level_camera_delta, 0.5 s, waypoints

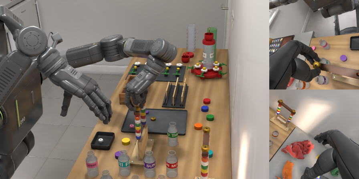R -149 483 821, 0 100 0, 98 0 -20, 96, tips 15 -12 123, 21 106 124, 4 106 125, -13 107 122, -28 104 102. L -26 668 1174, 0 100 0, 90 0 43, 13, tips 15 -32 124, 25 -60 126, 6 -61 125, -10 -43 56, -22 -42 51. Base. Camera 914, -2 46 89, 100 5 0

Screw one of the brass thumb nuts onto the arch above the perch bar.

R500500501500500500500 L500499501501500499487t500498500i500501500m500500500r500500500l500500500 B500500500
